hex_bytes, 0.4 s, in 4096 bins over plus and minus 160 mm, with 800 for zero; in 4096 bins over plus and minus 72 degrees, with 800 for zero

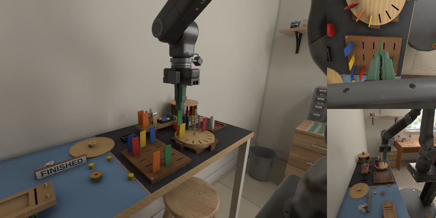R 55 140 527, 0 100 -1, 74 0 -67, 2. Base. Camera 1117, 0 28 96, 100 0 0

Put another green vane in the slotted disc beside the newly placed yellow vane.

A04806A8F806800799FFF800800800
